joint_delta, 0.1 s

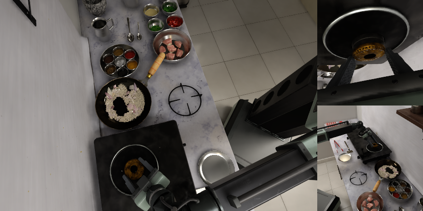R joints 35 225 -42 -72 -107, 629 -608 969, -12 -70 -70, 98 -18 2, 69. Torso joints 649. Camera 583 -528 1665, -28 -18 -94, -52 85 -1

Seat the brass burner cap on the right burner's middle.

R499499498500501489 T495
